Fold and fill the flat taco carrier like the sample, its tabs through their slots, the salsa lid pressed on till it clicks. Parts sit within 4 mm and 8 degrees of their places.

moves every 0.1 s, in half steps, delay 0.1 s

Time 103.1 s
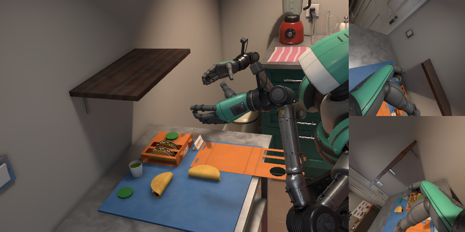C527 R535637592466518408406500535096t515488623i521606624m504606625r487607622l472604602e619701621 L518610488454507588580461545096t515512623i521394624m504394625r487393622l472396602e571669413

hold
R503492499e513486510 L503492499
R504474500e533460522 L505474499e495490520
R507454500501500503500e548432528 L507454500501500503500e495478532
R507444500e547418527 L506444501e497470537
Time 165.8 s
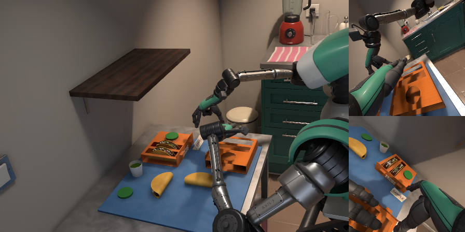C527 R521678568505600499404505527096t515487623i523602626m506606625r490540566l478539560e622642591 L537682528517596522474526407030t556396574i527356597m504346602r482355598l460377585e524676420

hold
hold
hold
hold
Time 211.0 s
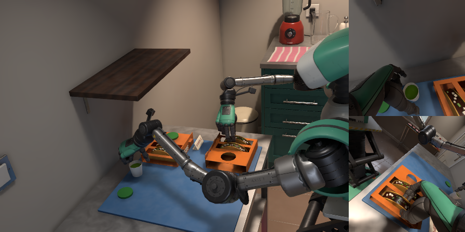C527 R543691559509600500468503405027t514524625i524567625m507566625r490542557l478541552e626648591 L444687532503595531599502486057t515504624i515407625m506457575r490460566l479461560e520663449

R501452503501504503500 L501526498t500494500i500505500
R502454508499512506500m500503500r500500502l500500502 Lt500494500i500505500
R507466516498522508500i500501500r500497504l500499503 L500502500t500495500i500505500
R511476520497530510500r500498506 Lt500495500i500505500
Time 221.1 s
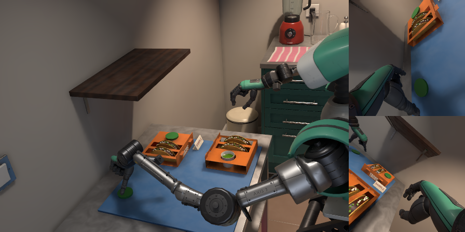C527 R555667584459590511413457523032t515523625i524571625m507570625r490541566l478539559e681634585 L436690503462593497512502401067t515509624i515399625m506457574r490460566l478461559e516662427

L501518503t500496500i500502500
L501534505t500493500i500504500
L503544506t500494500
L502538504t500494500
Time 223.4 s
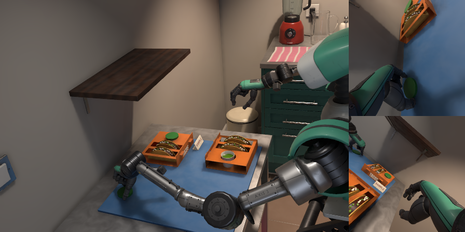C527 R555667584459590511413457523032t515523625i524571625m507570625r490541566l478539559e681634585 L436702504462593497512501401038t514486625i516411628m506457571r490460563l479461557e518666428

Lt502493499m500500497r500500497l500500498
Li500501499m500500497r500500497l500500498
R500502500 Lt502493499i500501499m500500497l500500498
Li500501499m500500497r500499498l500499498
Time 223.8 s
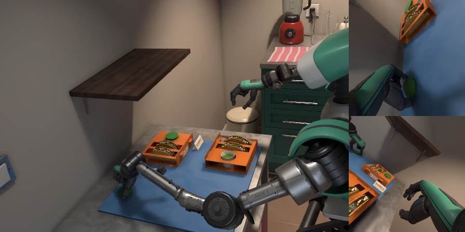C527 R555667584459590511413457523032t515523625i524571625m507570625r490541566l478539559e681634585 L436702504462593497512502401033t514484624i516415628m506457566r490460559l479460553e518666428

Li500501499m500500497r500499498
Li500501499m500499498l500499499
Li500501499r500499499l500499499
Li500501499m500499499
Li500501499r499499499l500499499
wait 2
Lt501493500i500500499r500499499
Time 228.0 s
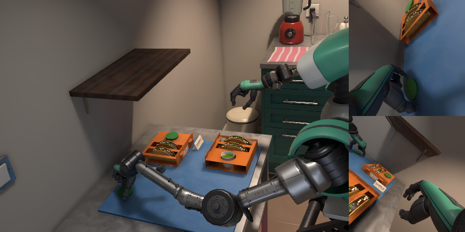C527 R555667584459590511413457523032t515523625i524571625m507570625r490541566l478539559e681634585 L436702506462593497512502401053t515499624i515406626m506456574r490461564l478461559e518666430

Lr500499501
Li500501500r500499501
Lt500497500i500502500r500500501
Lt500495500i500505500
L503500499498500499500
Lt501495500i500505500
Lt501495500i500505500
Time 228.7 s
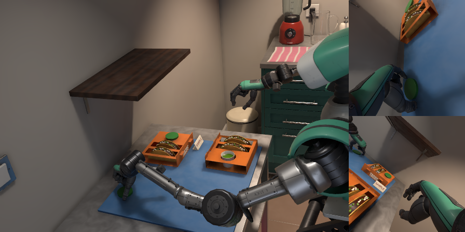C527 R555667584459590511413457523032t515523625i524571625m507570625r490541566l478539559e681634585 L436702506463593496512501401045t514495624i515413625m506456574r490460566l478461560e518666430

L500500500t501495500i500505500
Lt501495500i500505500
Lt500495500i499505500
Lt500495500i500505500
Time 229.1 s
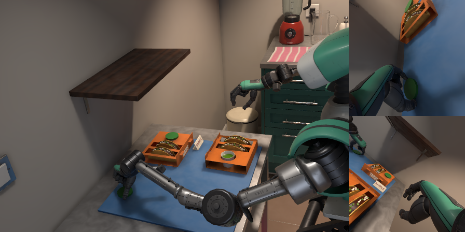C527 R555667584459590511413457523032t515523625i524571625m507570625r490541566l478539559e681634585 L436702506463593496512501401038t515490624i515420625m506456574r490460566l478461560e518666430

Lt501500500i500501500
Lt501495500i501504499
Lt501490500i501508499m500500497r500499498l501499498
Lt501487500i501511499r500500497
Lt501487499m500500497r500500497l501500497
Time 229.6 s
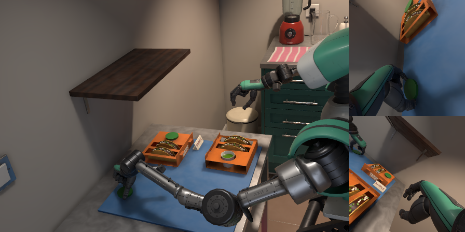C527 R555667584459590511413457523032t515523625i524571625m507570625r490541566l478539559e681634585 L436702506463593496512501401036t515490624i515422625m506456573r490460565l479461559e518666430

Lt501486499i501511499m500500497r500500497l501500497
Lm500500497r500500497
Li501512499m500500497r500500497l500500498
Lt502487499m500500497r500500497l500500498
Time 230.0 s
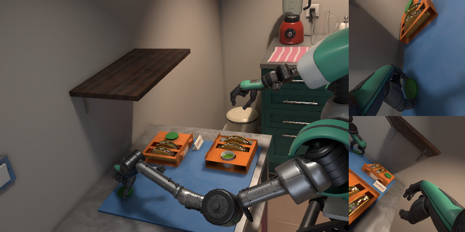C527 R555667584459590511413457523032t515523625i524571625m507570625r490541566l478539559e681634585 L436702506463593496512501401035t514489625i515422625m506456568r490460561l479461555e518666430

L500492500
L500478500i501512498m500500497r500499498l500499498
L500464500
L500462500
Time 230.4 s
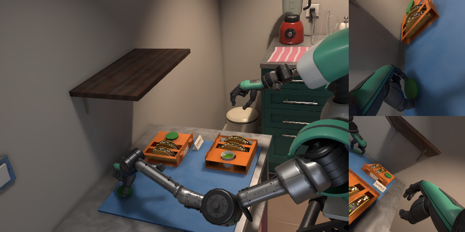C527 R555667584459590511413457523032t515523625i524571625m507570625r490541566l478539559e681634585 L436699506463593496512501401035t515489625i515422626m506456565r491459558l479460553e517665430

L500470500t500487499m500499498r499499499l500499499
hold
hold
Lr500499499l500499499
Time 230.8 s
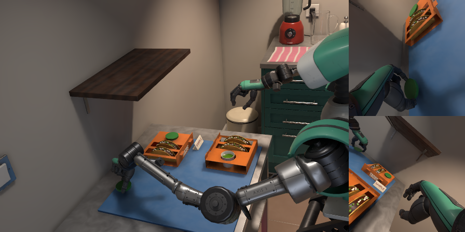C527 R555667584459590511413457523032t515523625i524571625m507570625r490541566l478539559e681634585 L436694506463593496512501401036t515489625i515422625m506455562r490458557l478459551e517663430

hold
L506496501500502500500
L528488507500510500500
L553478513500520500500e501504470
L580470517500530500500
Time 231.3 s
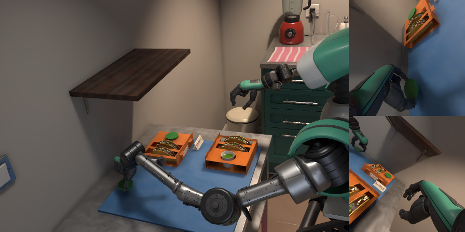C527 R555667584459590511413457523032t515523625i524571625m507570625r490541566l478539559e681634585 L441692507462593499506501400036t515489625i515422625m506455562r490458556l478458551e517664427

L596466519497534501500
L602470523498534499500
L601476525500532500500
L593484523500534500500
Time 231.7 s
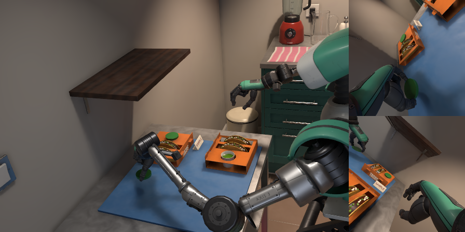C527 R555667584459590511413457523032t515523625i524571625m507570625r490541566l478539559e681634585 L458687511462592506486500401036t515489625i515422625m506455562r490458556l478458551e518665422

L588490519498538499500
L588494519498540499500
L592498521498540499500
L595498524498540499500
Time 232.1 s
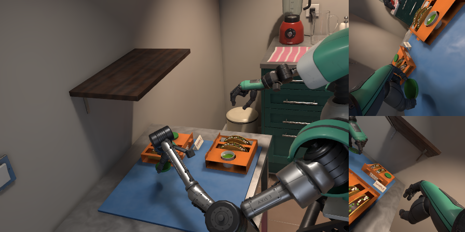C527 R555667584459590511413457523032t515523625i524571625m507570625r490541566l478539559e681634585 L476685516464592515461500408036t515489625i515422625m506455562r490458556l478458551e519668420

L598498523499540497500
L596500522501538498500
L592502521500538500500
L587500521500538500500
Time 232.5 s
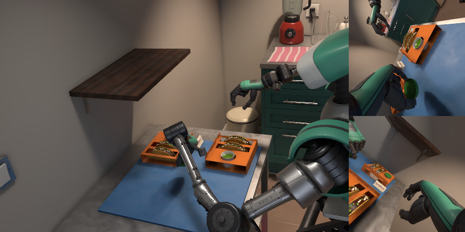C527 R555667584459590511413457523032t515523625i524571625m507570625r490541566l478539559e681634585 L498685522470592525435499424036t515489625i515422625m506455562r490458556l478458551e520671421

L585500522498538499500
L589500522498534499500
L599500526498532499500
L601500525500534500500
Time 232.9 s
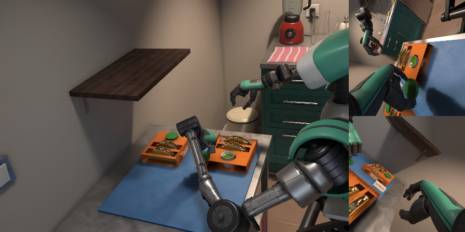C527 R555667584459590511413457523032t515523625i524571625m507570625r490541566l478539559e681634585 L516685527477592530418499442036t515489625i515422625m506455562r490458556l478458551e521672427

L598498523500536500500
L581498520500532500500
L559500514498524499500
L533500508
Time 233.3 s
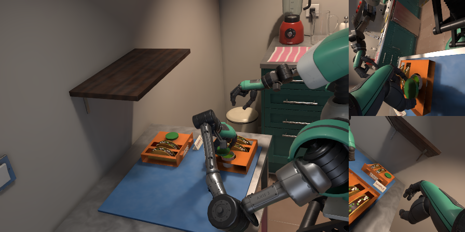C527 R555667584459590511413457523032t515523625i524571625m507570625r490541566l478539559e681634585 L533685531484592534408498461036t515489625i515422625m506455562r490458556l478458551e522674434

hold
hold
hold
L506508501501500498500
L511514504502500497500
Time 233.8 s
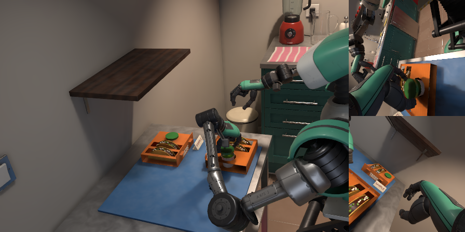C527 R555667584459590511413457523032t515523625i524571625m507570625r490541566l478539559e681634585 L535684531484593534407498463036t515489625i515422625m506455562r490458556l478458551e522674434

L512518503
L506516501501500498500
L503516499
L500516500
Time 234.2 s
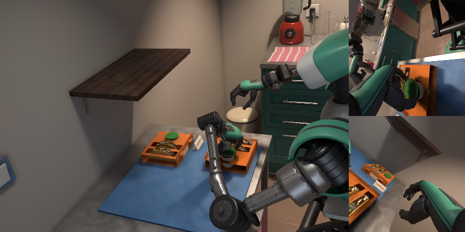C527 R555667584459590511413457523032t515523625i524571625m507570625r490541566l478539559e681634585 L537688532486593535407500463036t515489625i515422625m506455562r490458556l478458551e524676433

hold
hold
hold
hold
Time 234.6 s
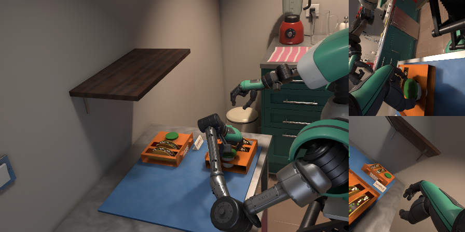C527 R555667584459590511413457523032t515523625i524571625m507570625r490541566l478539559e681634585 L537689532486592535407500463035t514489624i515422625m506455562r490458556l478458551e524677433

L495500501501500498500
L491500499
L491504499
L494508499
hold
